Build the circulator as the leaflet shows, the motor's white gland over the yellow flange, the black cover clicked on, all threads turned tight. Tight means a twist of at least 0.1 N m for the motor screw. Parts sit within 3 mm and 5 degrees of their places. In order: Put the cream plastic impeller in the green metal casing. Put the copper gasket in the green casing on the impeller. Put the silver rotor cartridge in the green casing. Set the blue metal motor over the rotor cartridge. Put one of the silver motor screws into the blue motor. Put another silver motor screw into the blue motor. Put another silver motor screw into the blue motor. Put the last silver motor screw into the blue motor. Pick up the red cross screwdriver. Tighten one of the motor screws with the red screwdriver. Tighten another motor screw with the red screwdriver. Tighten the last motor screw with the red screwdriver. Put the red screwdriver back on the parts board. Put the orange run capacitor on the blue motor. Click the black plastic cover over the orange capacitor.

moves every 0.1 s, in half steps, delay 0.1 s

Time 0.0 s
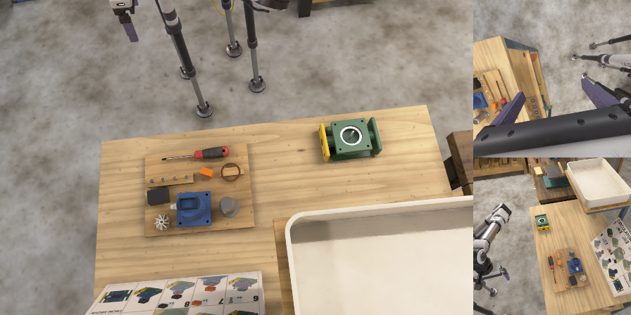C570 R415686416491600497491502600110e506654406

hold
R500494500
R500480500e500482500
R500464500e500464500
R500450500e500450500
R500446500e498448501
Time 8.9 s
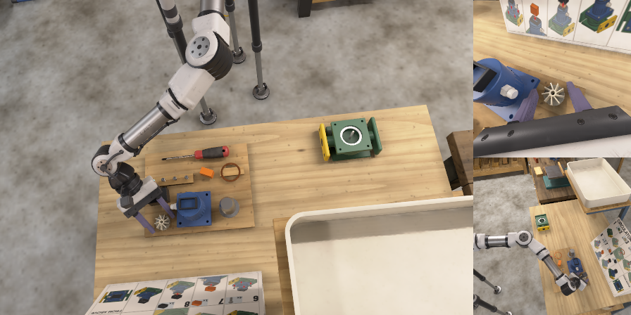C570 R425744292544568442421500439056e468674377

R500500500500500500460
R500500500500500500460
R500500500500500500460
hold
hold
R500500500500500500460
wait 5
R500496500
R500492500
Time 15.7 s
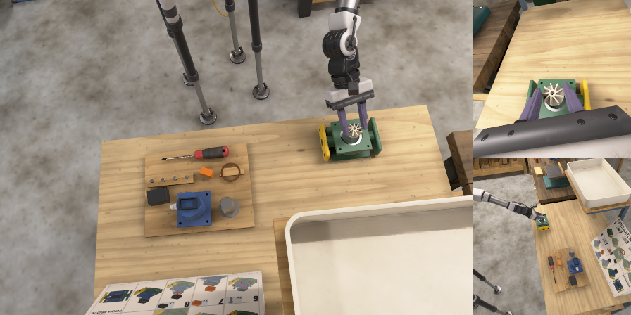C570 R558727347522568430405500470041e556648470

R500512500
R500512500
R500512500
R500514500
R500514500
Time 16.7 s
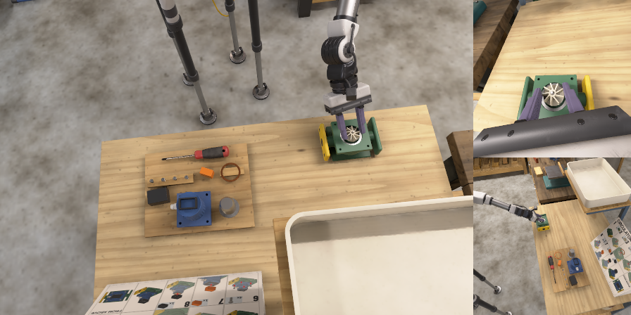C570 R558733347522568430405500470041e557655470

R500510500
hold
hold
R500498500500500500510
R500498500500500500506
hold
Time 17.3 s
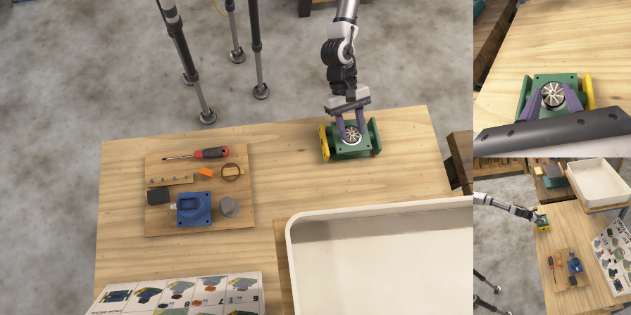C570 R558734347522568430405500470041e558656470

hold
hold
hold
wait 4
R499496502e498486501
R497490505e498484499
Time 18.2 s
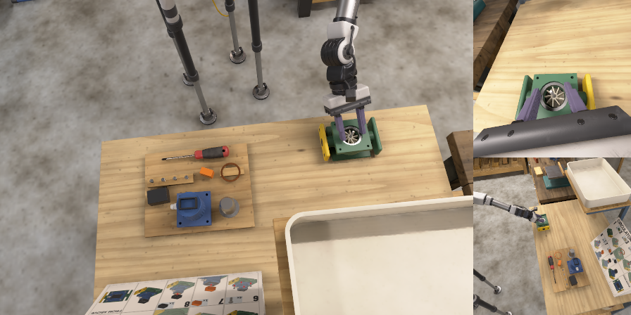C570 R558734347522568430405500470047e557655470

R497482509
R493476512500498500521
R482474510500496500500
R466474504500494500500
R444480496502490499500e501504481
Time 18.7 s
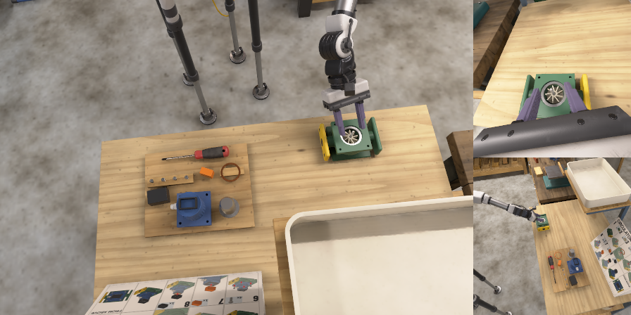C570 R555729349523568431405500468058e557652472

R425486487502484501500e503514461
R408494478501480502500e501520435
R400498474501478502500
R395502471502478499500
R394506474502478499500e487528389
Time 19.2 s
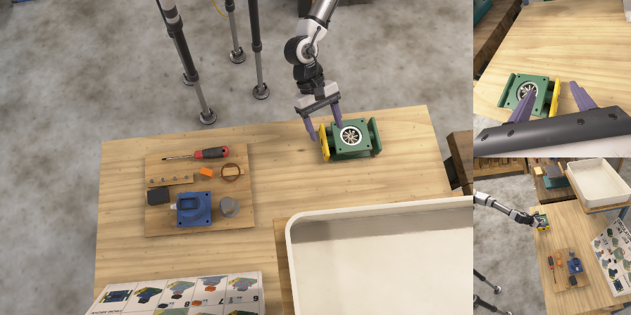C570 R534726345533569436411499454068e557657455

R394512474502476501500e475528376
R396514473501476502500e464532375
R396516473501476502500e454532374
R396516475502478499500
R396516475502478499500
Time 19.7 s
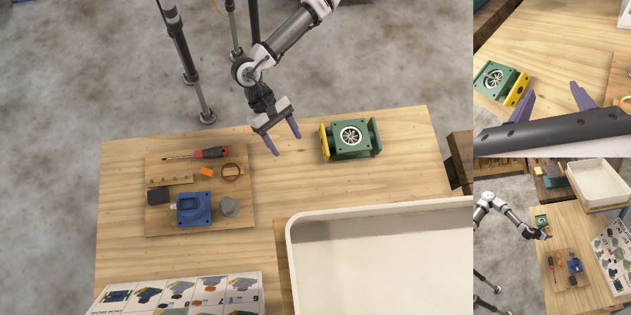C570 R507729339545571445423499436068e547665424

R394524475502478501500
R396528475501476502500e413538392
R399530476501478502500e407512401
R408526478501480502500e407496413
R423520481500484500500
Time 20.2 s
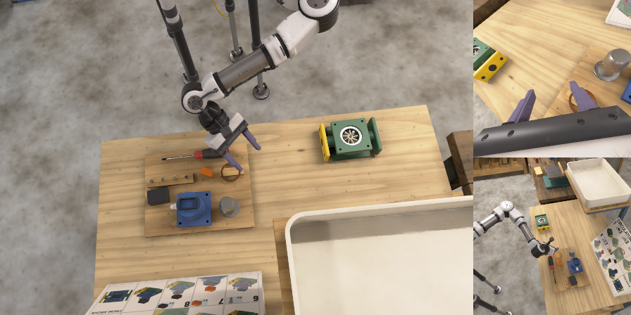C570 R481736333554572456437500423068e526671398

R443518486500488500500e435490451
R464512490501492502500
R484504494
hold
R500500500500500500500
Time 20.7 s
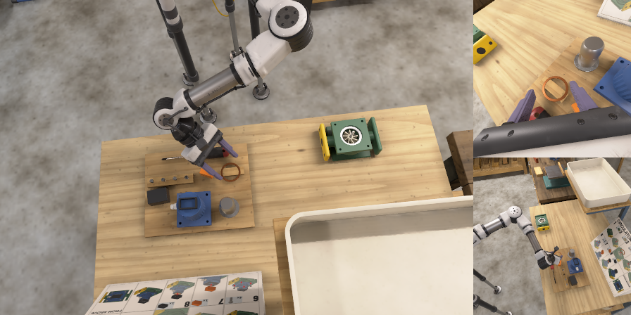C570 R471739330557572461443500418068e516670391

hold
hold
R503506497
R506512492
R511520486
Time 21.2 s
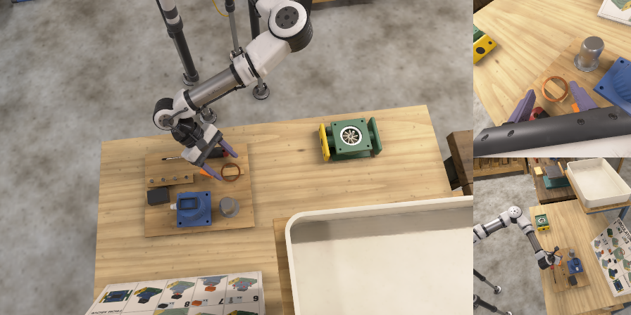C570 R471740330557572461443500418068e516671391

R511522486
R509518489
R507510494
hold
R502502499
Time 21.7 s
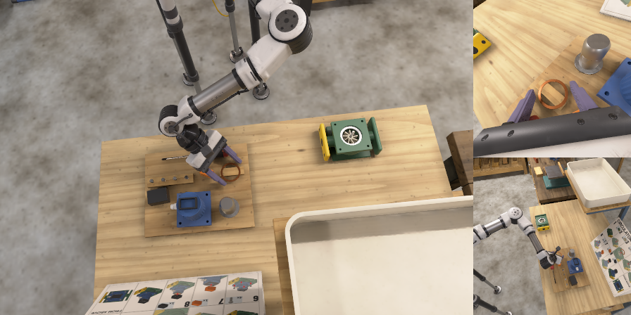C570 R473743327557572461443500418068e516672391

R500502500500500500460
R500502500499500498460
R500500500499500498460
R500500500500500500460
R500500500500500500490
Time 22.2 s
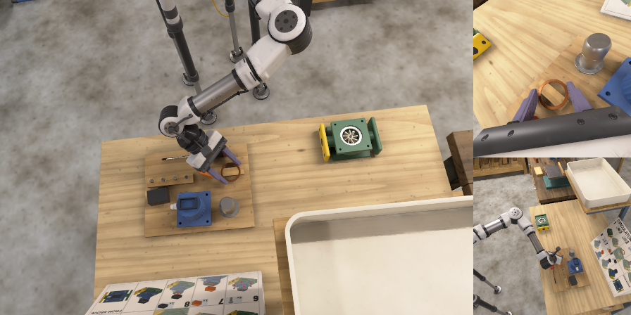C570 R473744327558572461443500418056e516672391

R500500500500500500490
R500500500500500500490
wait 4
R500496500
R501494502
R501488502
R504486501
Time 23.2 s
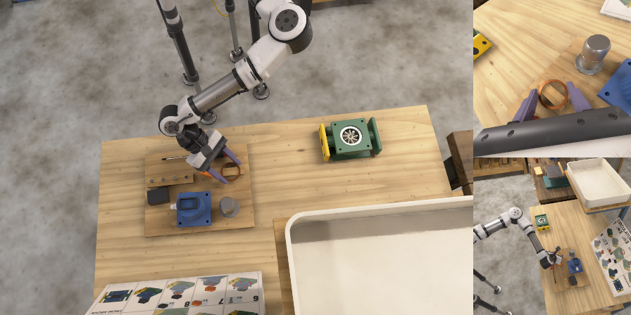C570 R473743328558572461443500418056e516672391

R516480504500502500500
R530476508500506500500
R552470512500512500500
R570470517500516500500
R587468520500520500500
